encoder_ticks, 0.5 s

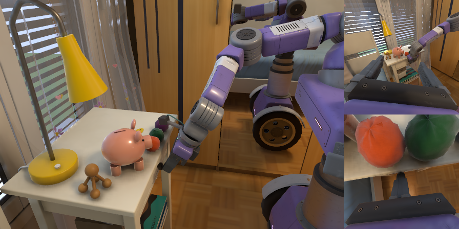R joints -1 100 48 71 57 -63 91, 544 142 25, 48 0 -87, 1 -100 0, 0. L joints 89 27 -3 133 62 88 -19, 219 371 285, 89 -45 -7, -45 -83 -33, 94. Torso joints 136. Camera 393 712 516, 20 -86 -46, -97 -22 -2
2032,3182,2589,2854,2696,1326,3081,0,3058,2351,2012,3556,2756,3050,1828,94,136

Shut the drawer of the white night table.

2055,3155,2589,2996,2647,1263,3184,40,3058,2350,2012,3556,2756,3050,1829,94,135
